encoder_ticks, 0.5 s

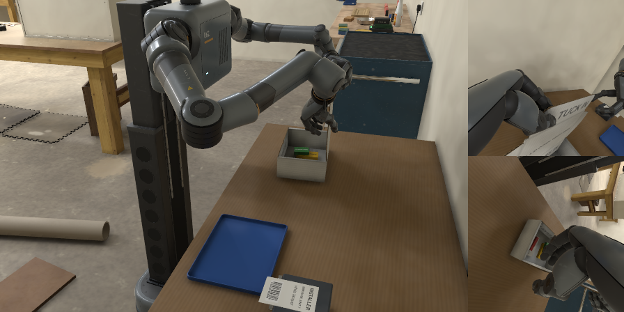R joints 44 51 -43 119 95 -77 -114, 486 -28 237, 43 48 -76, -90 31 -32, 36, tips 17 19 124, 26 71 124, 6 72 124, -15 73 121. L joints -21 69 15 117 133 -48 -3, 457 273 288, -9 -87 -49, -97 18 -14, 2, tips 17 -34 124, 24 -54 126, 6 -51 124, -13 -56 121. Torso joints 728. Base. Camera 660 -1161 741, -34 82 -47, 93 37 -2
2548,2629,1559,3397,3134,1168,752,36,17,19,124,26,71,124,6,72,124,-15,73,121,1811,2836,2222,3380,3562,1505,2012,2,17,-34,124,24,-54,126,6,-51,124,-13,-56,121,728,0,0,2048

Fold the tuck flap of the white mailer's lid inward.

2549,2629,1559,3397,3134,1168,753,37,17,20,124,26,73,124,6,73,124,-15,73,121,1737,2607,2300,3445,3541,1490,1653,0,21,-68,108,22,-29,114,6,-43,119,-12,-48,121,728,0,0,2048
